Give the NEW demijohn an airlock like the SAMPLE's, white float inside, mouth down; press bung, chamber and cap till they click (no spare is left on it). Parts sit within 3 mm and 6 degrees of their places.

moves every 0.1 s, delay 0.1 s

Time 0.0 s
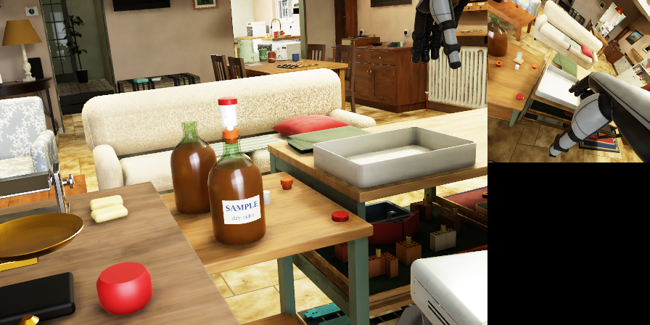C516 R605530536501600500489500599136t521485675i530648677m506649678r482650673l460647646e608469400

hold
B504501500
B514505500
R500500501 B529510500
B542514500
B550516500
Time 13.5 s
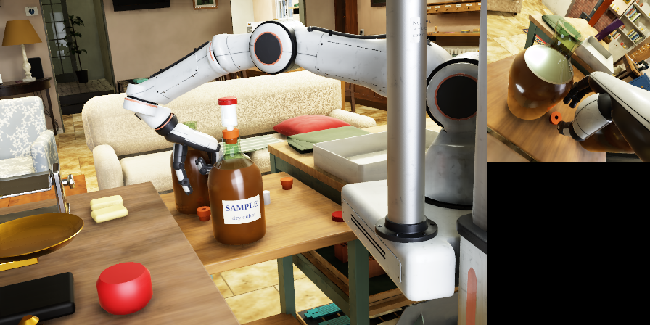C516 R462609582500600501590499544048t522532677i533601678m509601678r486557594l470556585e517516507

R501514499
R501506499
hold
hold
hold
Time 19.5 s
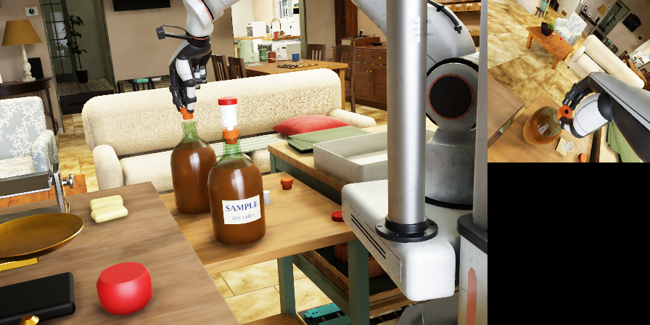C516 R456556607499600500456500590028t522543676i534593678m509592677r485561579l469559572e545474505

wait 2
R502501499
R503503498t503524492m500489496
R503505498
R502504499
R501504499
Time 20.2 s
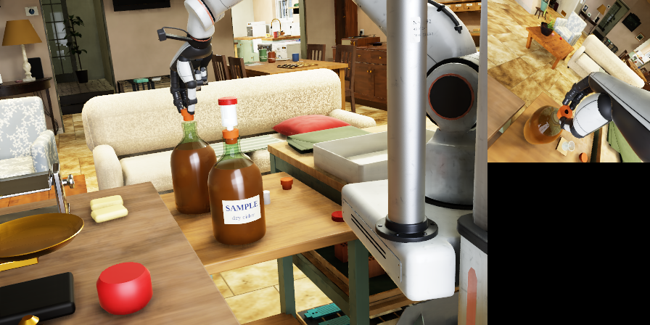C516 R456557607499600499456500590028t522543676i534593678m509592677r485561579l469559572e546474505

R501504499
R501505499
R501504499
R501503499
hold
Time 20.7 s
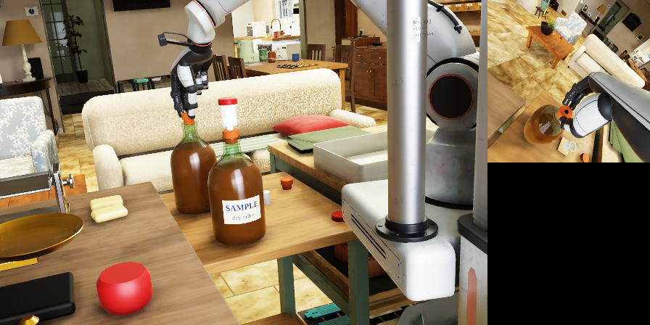C516 R456560607499600500456500590028t522543676i534593678m509592677r485561579l469559572e545475505

hold
R502502499
R502505499
R501509498501500500500
R501512498
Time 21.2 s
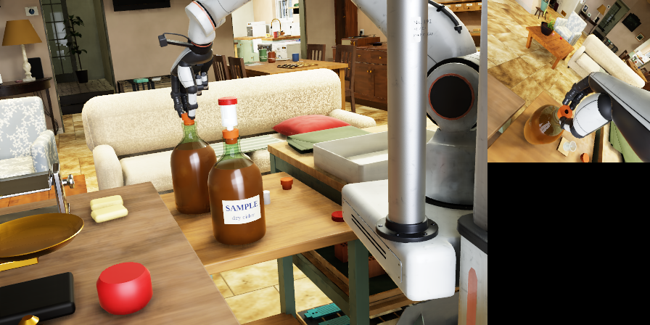C516 R456561607499600500456500590028t522543676i534593677m509592677r485561579l469559572e545475505

R502513498
R502515499500500500500
R502517499
hold
hold
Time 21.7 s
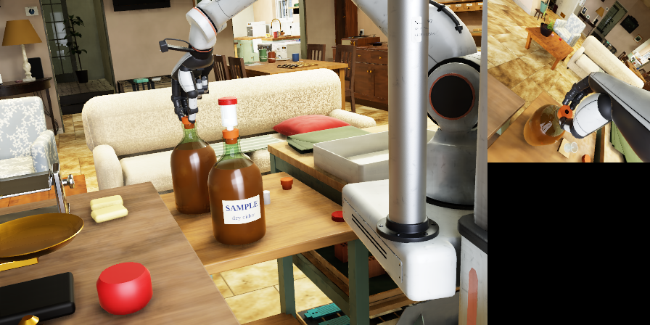C516 R456563607498600502456498590028t522543675i534593677m509591676r485561579l469559572e545475505

R502506499
R502500499t501519495i499491498m500492497
R502499499t500506498i499497499m500497499
R502499499t500499500i499500500m500500499l500500501
Rt500499500i500501500m500501500l500500501
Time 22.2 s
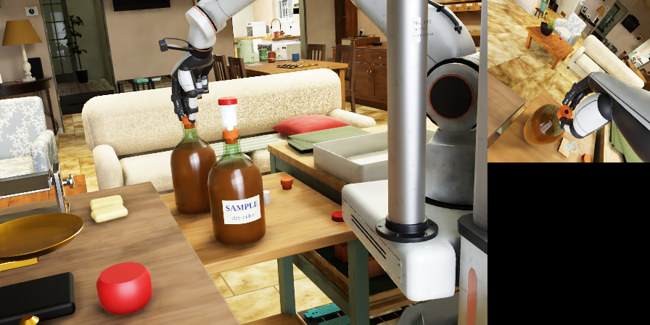C516 R456563607499600501456499590029t522542675i534593677m509592677r485561579l469559572e545475505

Rt500498500i500501500m500502500l501500500
Rt500498500i500502500m500502500l501500500
Rt500494500i500506500m500507500r500499502l501499501
Rt500492501i500509500m500509501r500500505l500500504
Rt499492501i500506500m500507501r500498505l500499505
Rr500497509l502496506
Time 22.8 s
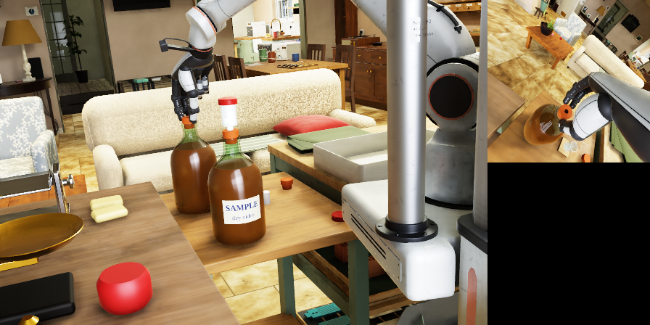C516 R456563607499600501456499590044t522535676i534601678m509600677r485560581l468559574e545475505

R501496499r500499506l502497507
R504487500500501500500t500499500r500501505
R511483503500502500500t500499500r500500503l500501504
R525498508500504499500r500500503l500500502
R538520512499506499500r500499502
